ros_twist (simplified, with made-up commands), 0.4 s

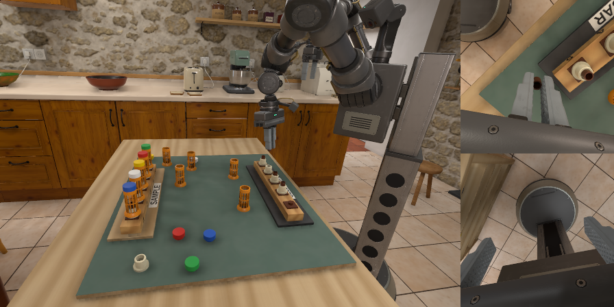R 317 14 1144, 0 0 -100, 0 -100 0, 110. L 276 435 936, -16 3 -99, 17 98 0, 11. Base. Camera -49 1160 1222, 52 -77 -38, -82 -58 5

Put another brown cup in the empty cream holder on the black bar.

right_twist: {linear: {x: 0.000, y: 0.000, z: 0.000}, angular: {x: 0.00, y: 0.00, z: 0.00}}
right_gripper: {position: 0.110}
left_twist: {linear: {x: -0.093, y: 0.194, z: 0.038}, angular: {x: 0.00, y: 0.00, z: 0.00}}
left_gripper: {position: 0.008}
cmd_vel: {linear: {x: 0.000, y: 0.000}, angular: {z: 0.000}}
